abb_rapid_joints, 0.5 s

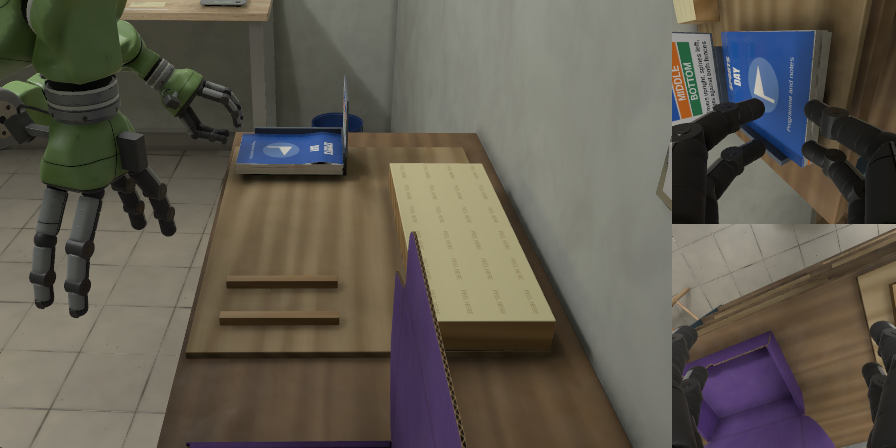R joints -11 19 88 8 67 -156 -12, 569 -105 266, 0 0 -100, 0 100 0, 126, tips 18 -74 147, 18 74 147, -18 74 147, -18 -74 147. L joints 80 -33 63 73 69 -91 -32, 320 595 96, 71 28 -64, -60 -23 -77, 29, tips 19 22 147, 18 -23 147, -18 -23 147, -18 23 146. Torso joints 765. Base. Camera 969 -575 644, -29 81 -50, 94 34 2
T_ROB_R: MoveAbsJ [-10.7,19.2,88.5,8.2,67.0,-156.1,-12.3], vmax, fine, tool0;
T_ROB_R: g_MoveTo 126.1;
T_ROB_R: Set_thumb [18.4,-73.8,146.7];
T_ROB_R: Set_index [18.4,73.7,146.7];
T_ROB_R: Set_middle [-18.4,73.7,146.7];
T_ROB_R: Set_ring [-18.4,-73.7,146.7];
T_ROB_L: MoveAbsJ [79.8,-32.5,63.1,72.8,69.2,-90.5,-32.0], vmax, fine, tool0;
T_ROB_L: g_MoveTo 29.2;
T_ROB_L: Set_thumb [18.7,22.5,146.6];
T_ROB_L: Set_index [18.4,-22.7,146.8];
T_ROB_L: Set_middle [-18.4,-22.8,146.7];
T_ROB_L: Set_ring [-18.4,23.1,146.5];
Set_torso [765.0];
Set_base [0.0,0.0,0.0];

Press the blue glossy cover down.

T_ROB_L: MoveAbsJ [80.0,-32.2,62.9,72.6,69.4,-90.6,-32.3], vmax, fine, tool0;
T_ROB_L: g_MoveTo 28.8;
T_ROB_L: Set_thumb [18.7,22.6,146.6];
T_ROB_L: Set_index [18.4,-22.5,147.1];
T_ROB_L: Set_middle [-18.4,-22.5,146.7];
T_ROB_L: Set_ring [-18.4,23.2,146.4];
Set_base [-0.1,0.0,0.0];
